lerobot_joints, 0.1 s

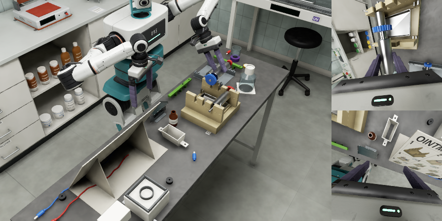R joints 117 74 -86 124 -66 110 -136, 320 -320 225, 0 0 -100, 18 -98 0, 128. L joints 125 29 -110 118 -99 71 -1, 494 86 196, 56 -1 -83, -83 3 -56, 43. Torso joints 380. Base. Camera 1046 -1166 1122, -43 61 -66, 82 58 0
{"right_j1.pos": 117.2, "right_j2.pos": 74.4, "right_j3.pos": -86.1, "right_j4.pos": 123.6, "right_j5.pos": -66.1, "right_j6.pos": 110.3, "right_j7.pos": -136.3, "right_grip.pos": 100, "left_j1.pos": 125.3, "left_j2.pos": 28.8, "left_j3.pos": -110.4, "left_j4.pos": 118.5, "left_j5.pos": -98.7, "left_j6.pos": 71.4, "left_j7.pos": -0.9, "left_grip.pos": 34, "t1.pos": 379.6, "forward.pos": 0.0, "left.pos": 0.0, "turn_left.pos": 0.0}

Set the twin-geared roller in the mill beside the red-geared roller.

{"right_j1.pos": 117.1, "right_j2.pos": 74.6, "right_j3.pos": -86.1, "right_j4.pos": 123.8, "right_j5.pos": -66.2, "right_j6.pos": 110.2, "right_j7.pos": -136.4, "right_grip.pos": 100, "left_j1.pos": 124.6, "left_j2.pos": 18.2, "left_j3.pos": -111.1, "left_j4.pos": 118.0, "left_j5.pos": -110.2, "left_j6.pos": 71.8, "left_j7.pos": 12.8, "left_grip.pos": 26, "t1.pos": 380.2, "forward.pos": -0.2, "left.pos": 0.0, "turn_left.pos": 0.0}
